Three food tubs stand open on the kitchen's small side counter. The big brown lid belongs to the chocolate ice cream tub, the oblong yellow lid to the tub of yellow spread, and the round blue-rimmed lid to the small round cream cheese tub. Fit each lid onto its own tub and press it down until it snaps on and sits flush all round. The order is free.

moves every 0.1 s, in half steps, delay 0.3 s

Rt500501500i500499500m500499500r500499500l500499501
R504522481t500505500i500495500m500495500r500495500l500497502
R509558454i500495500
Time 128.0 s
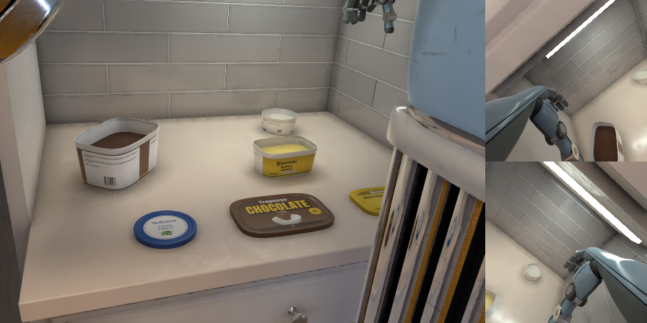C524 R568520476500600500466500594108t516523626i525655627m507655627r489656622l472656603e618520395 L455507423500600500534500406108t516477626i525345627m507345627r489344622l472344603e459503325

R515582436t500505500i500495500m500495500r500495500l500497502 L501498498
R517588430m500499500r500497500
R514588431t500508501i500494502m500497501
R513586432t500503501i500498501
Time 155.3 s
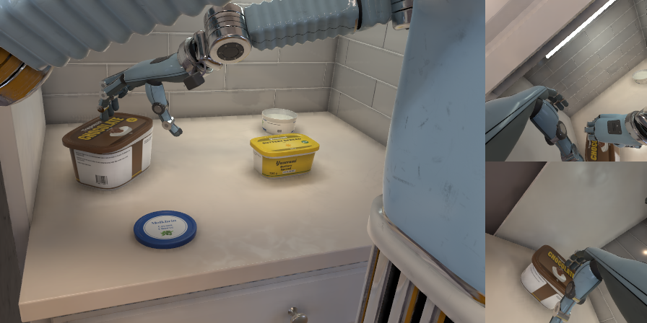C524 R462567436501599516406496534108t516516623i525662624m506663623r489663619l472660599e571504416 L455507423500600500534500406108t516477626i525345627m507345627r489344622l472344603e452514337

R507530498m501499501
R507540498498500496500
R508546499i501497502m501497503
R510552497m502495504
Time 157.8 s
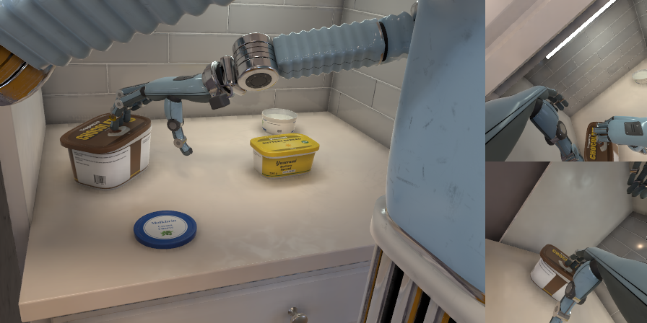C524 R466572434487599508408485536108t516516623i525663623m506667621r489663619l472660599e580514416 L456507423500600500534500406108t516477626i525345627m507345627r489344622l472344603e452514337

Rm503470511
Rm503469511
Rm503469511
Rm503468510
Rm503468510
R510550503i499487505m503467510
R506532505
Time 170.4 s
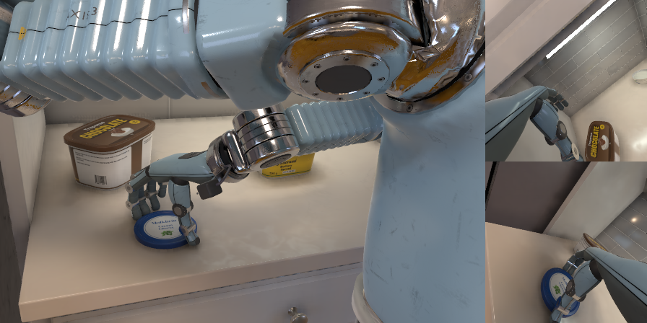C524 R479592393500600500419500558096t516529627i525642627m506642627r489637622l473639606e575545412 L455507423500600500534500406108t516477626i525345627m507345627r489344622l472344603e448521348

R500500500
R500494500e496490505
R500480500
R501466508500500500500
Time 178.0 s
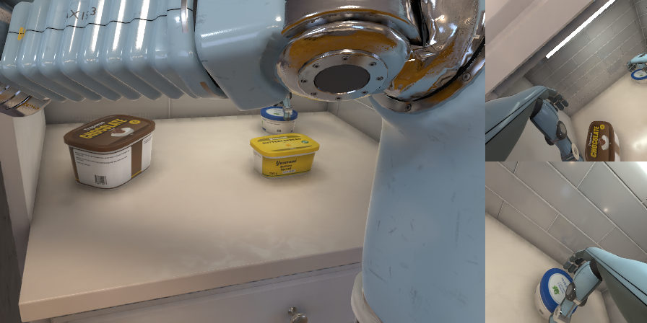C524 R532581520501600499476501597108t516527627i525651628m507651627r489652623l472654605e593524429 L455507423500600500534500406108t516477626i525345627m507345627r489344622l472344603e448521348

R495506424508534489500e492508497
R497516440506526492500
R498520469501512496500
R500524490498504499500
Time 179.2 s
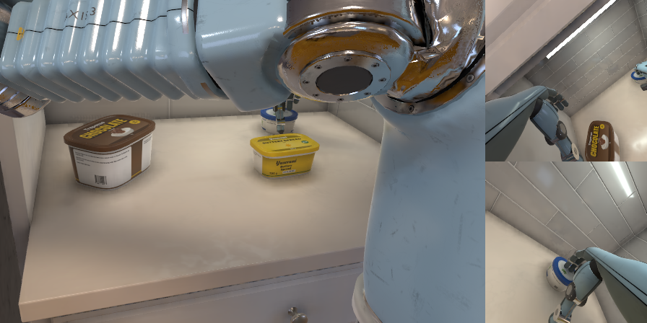C524 R531582503508599508503491600108t516527627i524654626m506653626r489652623l472654605e594528428 L455507423500600500534500406108t516477626i525345627m507345627r489344622l472344603e448521348

Ri502494504m501495504
Ri502493504m501495504
R504524501t500496499i502497504m501499504r500504500l500502498
R505494506i502498504
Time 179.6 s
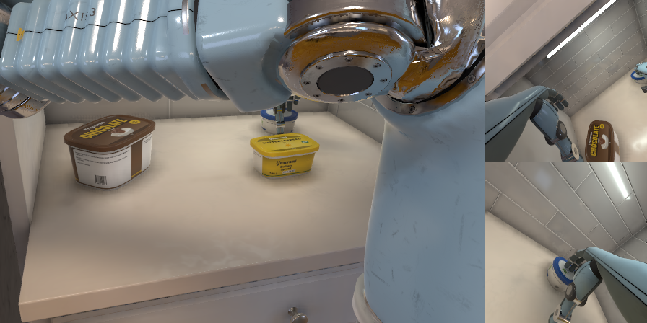C524 R531582503508599511503489599108t516526627i524654625m506654625r489652623l472654605e594529428 L455507422500600500534500406108t516477626i525345627m507345627r489344622l472344603e448522348

R504468508t500497500m501500504
R502450507m500501502
R500432487i499502499m500502499e510460513
R500424460i499503498m499502497e522460514
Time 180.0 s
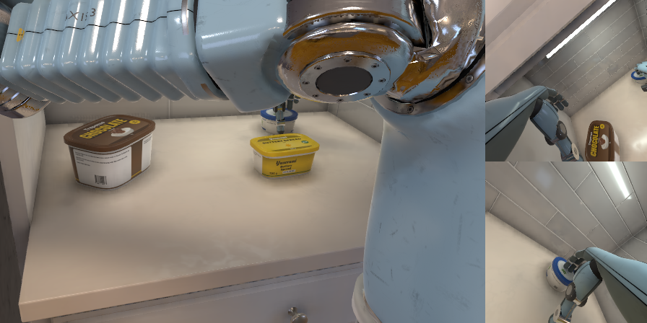C524 R531581503508599509503491600108t516525626i525653628m507653628r489655623l473653605e595528428 L455507423500600500534500406108t516477626i525345627m507345627r489344622l472344603e448522348

R499418444e526464512
R500418440e520466510
R499428444e512470507
R500448450e509478504
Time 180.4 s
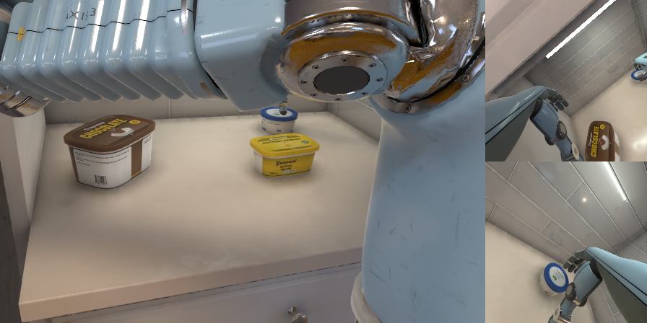C524 R531570502509600504502495600108t516523627i525653629m507654629r489656623l473653605e597521431 L455507423500600500534500406108t516477626i525345627m507345627r489344622l472344603e448521348

R501468466
R502486484
hold
hold
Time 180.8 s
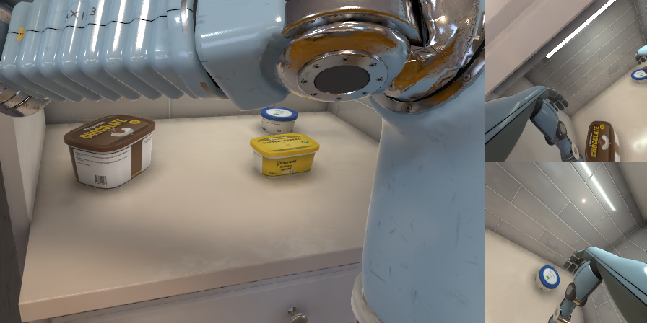C524 R531553488508600504502496600108t516523627i525655628m506656627r489656623l473653605e601515433 L455507423500600500534500406108t516477626i525345627m507345627r489344622l472344603e448521348

hold
hold
hold
hold
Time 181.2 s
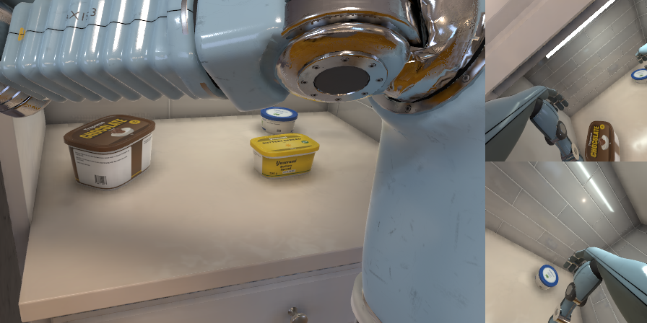C524 R531551486509600504502496600108t516523627i525655628m506656627r489656623l473653605e601514433 L455507423500600500534500406108t516477626i525345627m507345627r489344622l472344603e448521348

hold
hold
hold
hold
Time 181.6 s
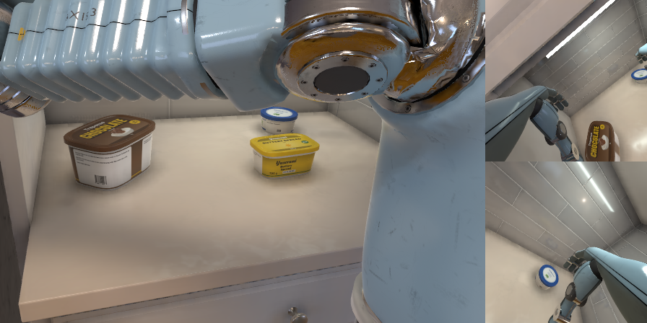C524 R531551486509600503502496600108t516523627i525655628m506656627r489656623l473653605e601514433 L455507423500600500534500406108t516477626i525345627m507345627r489344622l472344603e448521348

hold
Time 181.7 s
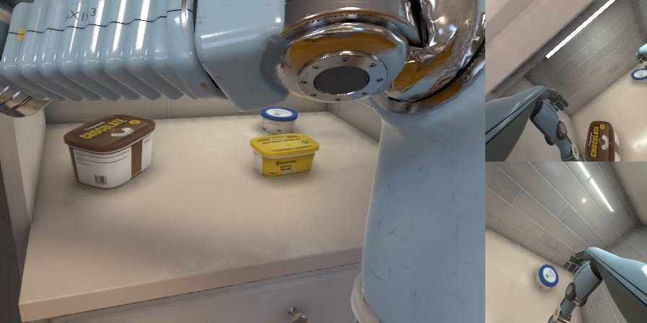C524 R531551486509600503502496600108t516523627i525655628m506656627r489656623l473653605e601514433 L455507423500600500534500406108t516477626i525345627m507345627r489344622l472344603e448521348

hold
hold
hold
hold
hold
R500500500
done
